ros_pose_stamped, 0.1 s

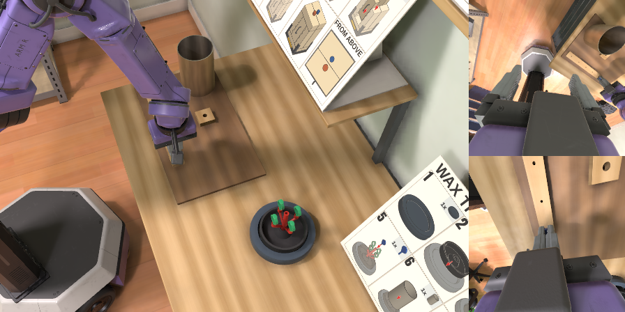R 335 -388 46, 5 13 -99, 92 -40 0, 5. L 462 -52 309, 0 0 -100, 0 -100 0, 94. Base. Camera -30 -946 1010, 39 39 -84, 71 -71 0
right_pose: {position: {x: 0.3355, y: -0.3878, z: 0.0463}, orientation: {x: -0.834, y: -0.547, z: -0.059, w: 0.041}}
right_gripper: {position: 0.0048}
left_pose: {position: {x: 0.4618, y: -0.0519, z: 0.3091}, orientation: {x: -1.000, y: -0.001, z: 0.000, w: 0.000}}
left_gripper: {position: 0.0940}
base: {forward: 0.0000, left: 0.0000, turn_left: 0.000}

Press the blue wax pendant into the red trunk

right_pose: {position: {x: 0.3376, y: -0.4085, z: 0.0720}, orientation: {x: -0.834, y: -0.547, z: -0.058, w: 0.040}}
right_gripper: {position: 0.0000}
left_pose: {position: {x: 0.4615, y: -0.0516, z: 0.3093}, orientation: {x: -1.000, y: -0.001, z: 0.000, w: 0.000}}
base: {forward: 0.0001, left: 0.0000, turn_left: 0.000}
